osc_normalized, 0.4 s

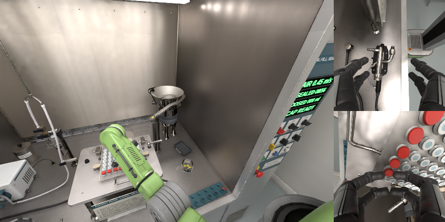R 603 -60 248, 18 -33 -93, 88 48 0, 14, tips 19 -16 131, 18 15 131, -18 9 128, -18 -9 129. L 465 412 155, -1 -50 -87, -100 1 0, 94, tips 19 55 146, 18 -55 147, -18 -55 146, -18 55 146. Base. Head -21 31. Camera 118 -30 831, 80 -31 -52, -36 -93 0

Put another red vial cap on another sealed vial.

[-0.003, 0.007, -0.039, 0.000, 0.000, 0.000, 1.00, 0.000, 0.000, 0.000, -0.006, 0.003, -0.001, 0.000, 0.000, 0.000, 0.000, 0.000, 0.000, 0.000, 0.000, 0.000, 0.000, 0.000, 0.000, -0.50, 0.000, 0.000, 0.000, 0.000, 0.000, 0.000, 0.000, 0.000, 0.000, 0.000, 0.000, 0.000, 0.000, 0.000, 0.000, 0.000, 0.000]
